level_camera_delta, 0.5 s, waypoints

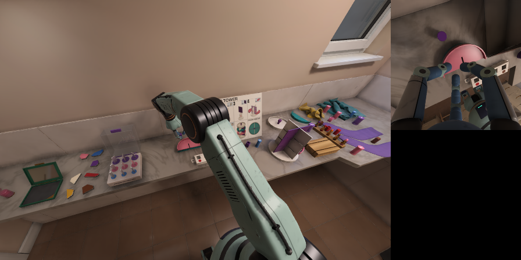R -91 578 558, 27 96 8, 83 -20 -53, 20, tips 0 -18 146, 15 9 146, -16 9 147. Base. Head -14 44. Camera 685, 0 70 72, 100 0 0

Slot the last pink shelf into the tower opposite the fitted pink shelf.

R496534504500507500500t500501500i500500500m500500500 B500500500
